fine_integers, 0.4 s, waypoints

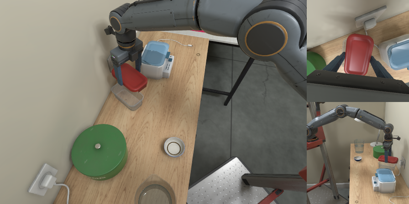R 761 317 133, 4 4 -100, 29 -96 -3, 97. Camera 223 503 728, 49 -29 -82, -50 -86 0
76097,31671,13294,-30730,-4511,-637,9717

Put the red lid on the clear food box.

72924,34419,8986,-30104,-4478,-1456,9210
